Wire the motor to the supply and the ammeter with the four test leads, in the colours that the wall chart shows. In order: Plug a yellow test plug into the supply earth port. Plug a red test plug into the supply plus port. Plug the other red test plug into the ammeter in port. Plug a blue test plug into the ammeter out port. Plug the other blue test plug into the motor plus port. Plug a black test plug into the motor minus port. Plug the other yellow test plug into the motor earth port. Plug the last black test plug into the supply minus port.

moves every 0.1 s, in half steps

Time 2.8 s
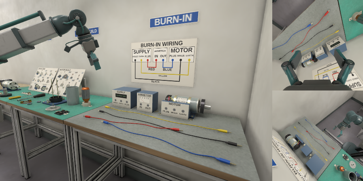C511 R448506436520593530451483586096e414462414

hold
B502500501
B506500503
B512500507
B518500511
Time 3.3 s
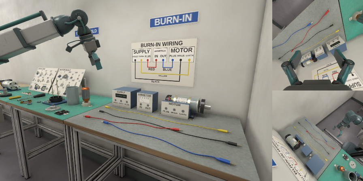C511 R450506436520593530450483585096e416462414

B524500514
B530500517
B536500520
B542499524
B547498527
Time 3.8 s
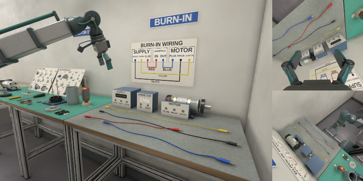C511 R462506440517593532444483581096e428462415

B552497529
B556496531
B560494534
B564492536
B567490538
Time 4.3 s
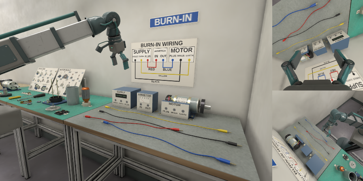C511 R481506445514593533435483574096e450462417

B570488539
B572485540
B573482541
B573480542
B573479542
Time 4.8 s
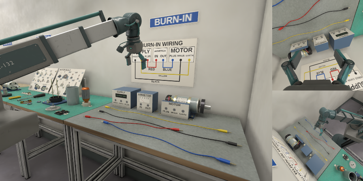C511 R501506450508593535425483564096e475462417

B573476542
B571473541
B569472541
B566472540
B563470538
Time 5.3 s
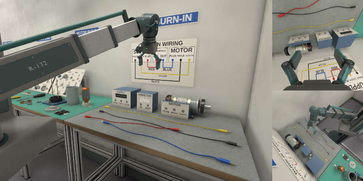C511 R519506452503593536416483552096e497462417

B559469537
B555470535
B551471533
B546472530
B542473528
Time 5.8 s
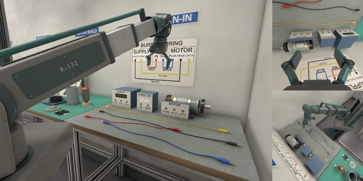C511 R530506452499593536410483541096e514462414

B537475526
B532477523
B527480519
B522483516
B517487513
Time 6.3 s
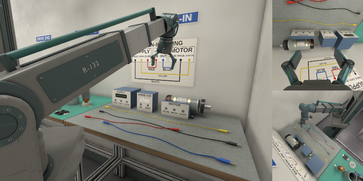C511 R536506451496593536408483534096e523462413

B512490509
B507494505
hold
hold
hold
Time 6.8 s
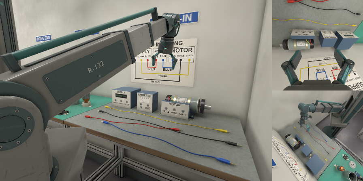C511 R536506451496593536407483533096e525462412

hold
hold
hold
R496502501500498500460
R483512511499492501460
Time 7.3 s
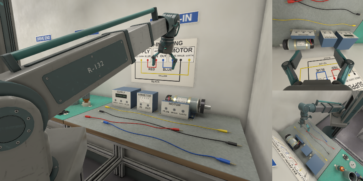C511 R536506451495593536407483533092e525463412

R467522521497484500460
R456528527494472500460
R456528527492460500460
R460526523490454501464
R466524520489450500500
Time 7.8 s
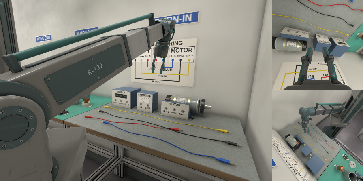C511 R528511456488595529402484512026e522466419

R467522518490450499500
R469520517490450499500
R472520517490450499500
R472520517489450497500
R470520518490450496500
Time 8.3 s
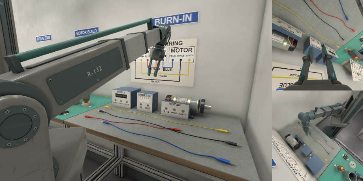C511 R522516459481597516404485478025e521468429

R472520517490452496500
R472518517492452494500
R472518517492450494500
R472520517492450494500
R472520517492450494500
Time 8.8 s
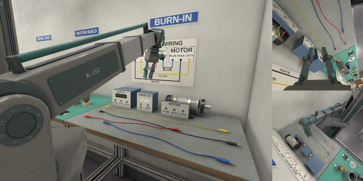C511 R516519463481598504416486447025e516471438

R472520517493452493500
R472520517493450493500
R472518517494450492500
R473520518494450492500
R473520518496450490500
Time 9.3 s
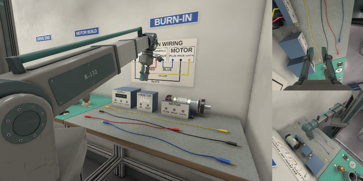C511 R510523466488599494439488422025e508474447

R473520518496452490500
R472520517496450490500
R473518518496452490500
R473518518497450489500
R473518518499450490500
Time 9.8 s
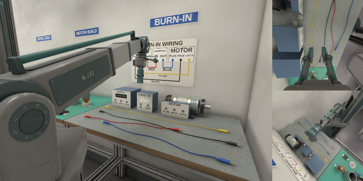C511 R505527470498599489469489406025e499477453

R473520518499450490500
R473520518500450489500
R473520518501452490500
R472520520501450490500
R473520518501450490500
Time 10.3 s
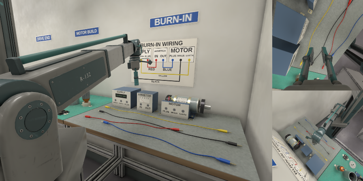C511 R499531473509599490502490401025e489481455

R472520520503450489500
R472518520504452490500
R472518520504452490500
R472518520506450492500
R473520518506450492500
